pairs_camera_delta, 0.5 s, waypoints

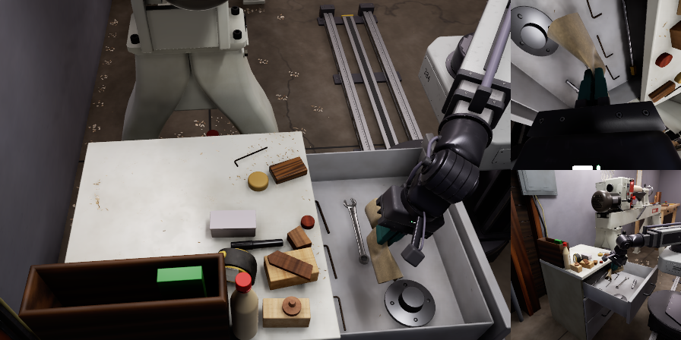R 236 116 864, -33 58 74, -94 -28 -20, 3. Base. Camera 1383, 0 -63 -77

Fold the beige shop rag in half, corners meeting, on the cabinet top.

position x=+0 y=-38 z=-46 rotation rx=-0.1 ry=+0.6 rz=-0.5 grip=-3 | base forward=+0 left=+0 turn_left=+0.0
